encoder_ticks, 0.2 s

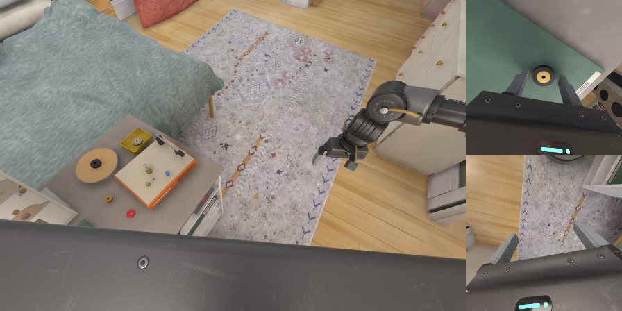R joints 78 44 -102 100 -70 -12 145, 482 -299 136, 1 -1 -100, 0 100 -1, 110. L joints 35 80 -122 130 -5 -49 -94, 94 441 28, 0 0 -100, -21 -98 0, 60. Torso joints 852. Base. Camera 117 37 753, 51 2 -86, 8 -100 2
2936,2550,887,3188,1246,1914,3695,110,2443,2959,657,3525,1997,1489,984,60,852,0,0,2048

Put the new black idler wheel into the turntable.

2936,2551,887,3188,1247,1913,3695,110,2438,2952,657,3516,2003,1491,982,60,852,0,0,2048
